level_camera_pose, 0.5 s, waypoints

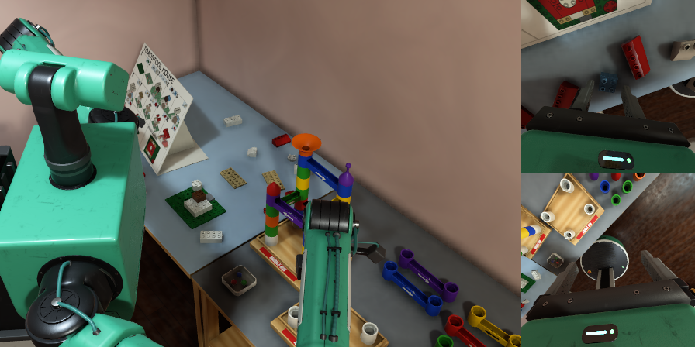R 124 866 644, 0 100 0, 8 0 -100, 110. L -452 1192 1440, 0 100 -1, 7 -1 -100, 48. Base. Camera 1234, 1 65 76, 100 -2 0
R531717411500600500508500400110 L387798610500600499507499400048 B500500500

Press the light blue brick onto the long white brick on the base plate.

L387804610500600499507499400048
